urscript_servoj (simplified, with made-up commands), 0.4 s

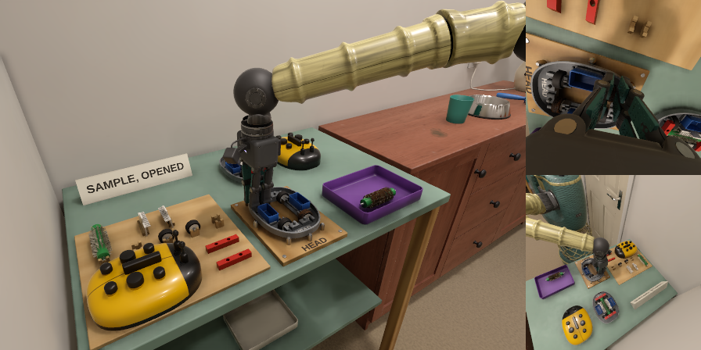R joints 129 39 50 98 -62 -74 -33, 773 -227 856, 1 1 -100, 98 -22 1, 11. Torso joints 410. Camera 336 172 1244, 63 -60 -49, -69 -72 -1
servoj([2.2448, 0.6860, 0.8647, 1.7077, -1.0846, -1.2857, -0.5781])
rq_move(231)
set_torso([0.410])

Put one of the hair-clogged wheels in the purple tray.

servoj([2.3067, 0.7052, 0.8914, 1.6836, -1.0461, -1.3751, -0.6082])
rq_move(254)
set_torso([0.411])
